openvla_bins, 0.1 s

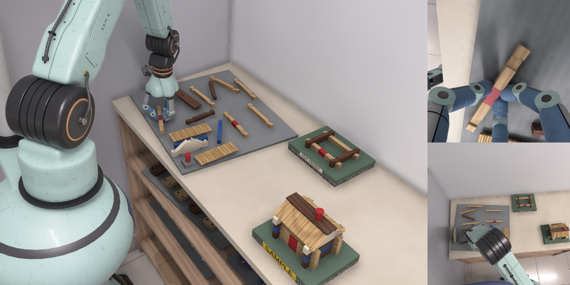R -159 -81 1380, -8 79 61, 98 -5 18, 7, tips 0 -17 146, 7 6 144, -7 6 144. Base. Camera 828, 0 -78 -63

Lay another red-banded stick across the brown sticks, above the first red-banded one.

136 123 121 128 128 128 0 128 128 128 127 128 127 129 128 127 128 128 128
